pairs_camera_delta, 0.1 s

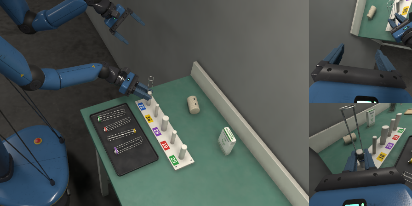R -26 -37 1333, 87 47 10, -31 71 -63, 24. L -88 -301 1290, 69 50 52, -67 71 22, 94. Camera 1924, 8 -64 -76

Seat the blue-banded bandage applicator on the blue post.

R: position x=-2 y=+14 z=+17 rotation rx=+0.1 ry=-0.1 rz=+0.0 grip=-5 | L: position x=+0 y=+0 z=+0
